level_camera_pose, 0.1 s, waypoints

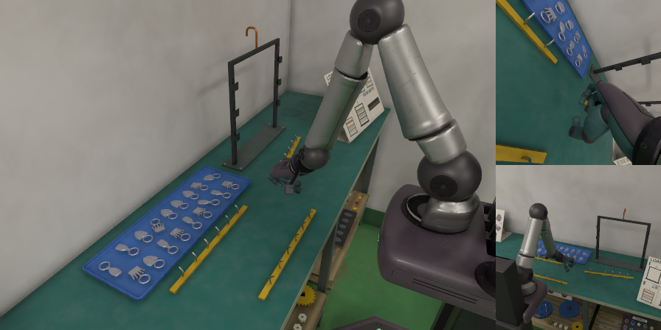R 116 653 885, 25 92 32, -81 1 59, 15, tips 17 26 106, 17 68 108, 7 43 74, -10 40 66, -22 39 60. Base. Camera 1496, -1 54 84, 100 1 0
R529663471525592532419501559015t500500500i500500500m500500500r500500500l500500500 B500500500

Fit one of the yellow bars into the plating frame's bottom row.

R529663438525592531419502558015t500499500i500501500m500501500r500501499
